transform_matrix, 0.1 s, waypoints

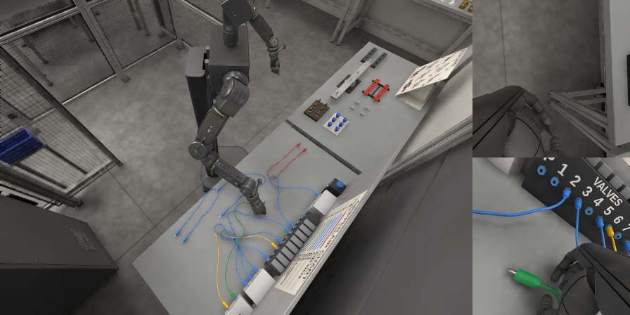R 211 -554 4, 3 2 -100, 59 -81 0, 10, tips 14 23 91, 15 56 92, 5 37 62, -9 34 56, -18 33 50. L 374 344 135, 9 -93 -36, -29 -37 88, 9, tips 14 -24 90, 15 -55 91, 6 -36 62, -8 -34 55, -18 -33 50. Base. Camera 60 -844 1160, 2 46 -89, 100 0 2
right matrix: 0.806 0.591 0.029 0.211 0.590 -0.807 0.024 -0.554 0.038 -0.003 -0.999 0.004; gripper: 0.010; thumb: 0.014 0.023 0.091; index: 0.015 0.056 0.092; middle: 0.005 0.037 0.062; ring: -0.009 0.034 0.056; little: -0.018 0.033 0.050
left matrix: 0.952 -0.294 0.087 0.374 -0.028 -0.366 -0.930 0.344 0.306 0.883 -0.356 0.135; gripper: 0.009; thumb: 0.014 -0.024 0.090; index: 0.015 -0.055 0.091; middle: 0.006 -0.036 0.062; ring: -0.008 -0.034 0.055; little: -0.018 -0.033 0.050
base: 0.000 0.000 0.000

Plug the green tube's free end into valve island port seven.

right matrix: 0.791 0.612 0.014 0.213 0.612 -0.791 0.008 -0.549 0.016 0.002 -1.000 0.006; thumb: 0.014 0.024 0.091; index: 0.014 0.055 0.091; middle: 0.005 0.037 0.063; little: -0.018 0.033 0.051
left matrix: 0.953 -0.292 0.085 0.374 -0.030 -0.370 -0.928 0.344 0.302 0.882 -0.362 0.136; middle: 0.005 -0.036 0.061; ring: -0.009 -0.034 0.056; little: -0.017 -0.033 0.049
base: 0.000 0.000 0.001
